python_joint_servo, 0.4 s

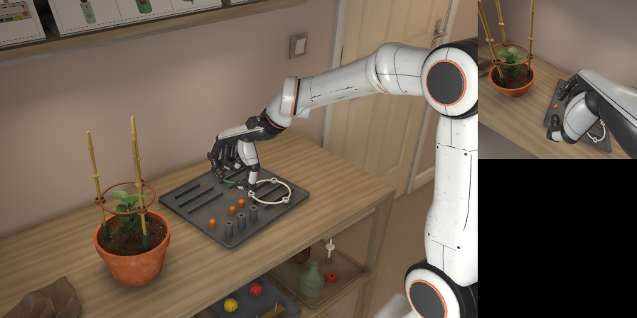R joints 13 5 115 26 38 -43, 615 -17 214, -5 25 -97, 100 -1 -6, 25, tips 23 34 155, 24 98 156, 9 62 105, -14 57 94, -31 55 84. Torso joints 526. Camera -91 653 887, 61 -60 -52, -70 -71 1
arm.servo_j([0.228, 0.094, 2.013, 0.458, 0.658, -0.752])
arm.gripper.move(0.025)
arm.move_thumb(0.023, 0.034, 0.155)
arm.move_index(0.024, 0.098, 0.156)
arm.move_middle(0.009, 0.062, 0.105)
arm.move_ring(-0.014, 0.057, 0.094)
arm.move_little(-0.031, 0.055, 0.084)
torso.move(0.526)

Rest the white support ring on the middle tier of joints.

arm.servo_j([0.416, 0.246, 1.971, 0.707, 0.669, -1.175])
arm.move_middle(0.008, 0.062, 0.105)
arm.move_little(-0.030, 0.056, 0.084)
